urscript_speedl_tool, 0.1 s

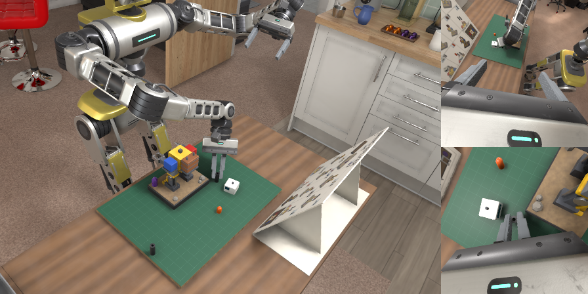R 73 824 841, 0 86 -51, -100 0 1, 13. L 197 524 1151, -46 59 -66, -82 0 57, 110. Base. Camera 1666, 6 64 76, 99 -10 0

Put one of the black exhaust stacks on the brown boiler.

speedl(in_tool([0.041, 0.000, -0.069, 0.00, 0.00, 0.00]), a=5) # right
rq_move(255) # right
speedl(in_tool([0.000, 0.000, 0.000, 0.00, 0.00, 0.00]), a=5) # left
rq_move(0) # left
set_base([0.000, 0.000, 0.00])
